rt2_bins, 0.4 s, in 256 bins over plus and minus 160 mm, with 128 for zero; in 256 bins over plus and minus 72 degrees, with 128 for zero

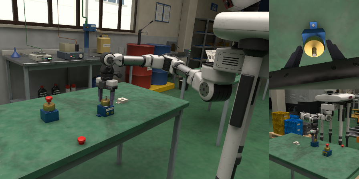R 744 127 76, 0 0 -100, -100 -7 0, 66. Base. Camera 42 879 446, 55 -79 -28, -81 -59 8

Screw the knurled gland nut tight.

0 128 128 128 128 127 213 103 128 128 128
